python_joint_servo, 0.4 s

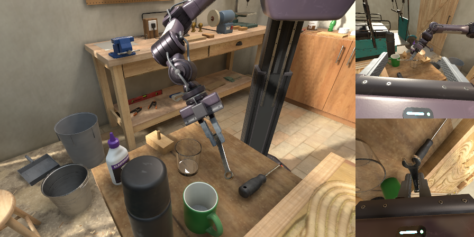R joints 7 51 -13 89 -61 -6 -96, 509 -288 136, 38 51 -77, -12 86 50, 14. L joints -6 53 -4 125 -43 25 -133, 414 77 382, 24 -96 -10, -97 -25 2, 110. Torso joints 851. Camera 945 -322 486, -82 -14 -55, -16 99 -2
right.servo_j([0.129, 0.899, -0.224, 1.556, -1.057, -0.106, -1.679])
right.gripper.move(0.014)
left.servo_j([-0.107, 0.928, -0.071, 2.185, -0.748, 0.438, -2.314])
left.gripper.move(0.110)
torso.move(0.851)

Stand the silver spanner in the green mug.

right.servo_j([0.355, 0.749, -0.122, 1.380, -1.198, -0.238, -0.979])
right.gripper.move(0.000)
left.servo_j([-0.110, 0.929, -0.068, 2.188, -0.747, 0.438, -2.313])
